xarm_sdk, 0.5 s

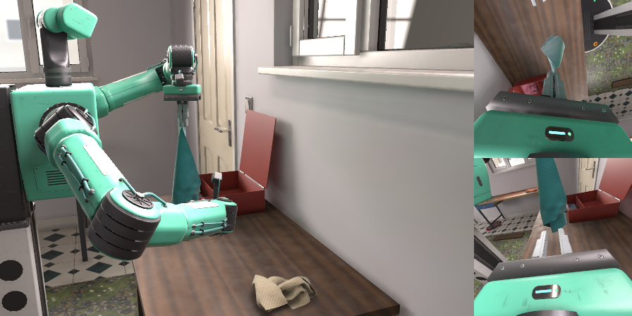R 410 -172 200, -5 99 -16, 100 5 0, 23. L 413 2 415, -1 -1 -100, -89 45 0, 2. Base. Camera 130 -1332 618, 32 92 -23, 94 -33 -2
right.set_servo_cartesian([409.9, -172.1, 199.6, 179.6, -80.9, 93.1])
right.set_gripper_position(176)
left.set_servo_cartesian([413.0, 1.6, 415.4, 179.9, -0.6, -116.7])
left.set_gripper_position(15)
base.move(0.0, 0.0, 0.0)

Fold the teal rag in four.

right.set_servo_cartesian([412.5, -166.2, 199.3, 180.5, -81.0, 94.3])
left.set_servo_cartesian([417.3, 0.8, 415.7, 180.0, -0.7, -134.8])
left.set_gripper_position(4)
base.move(-0.1, 0.2, 0.0)
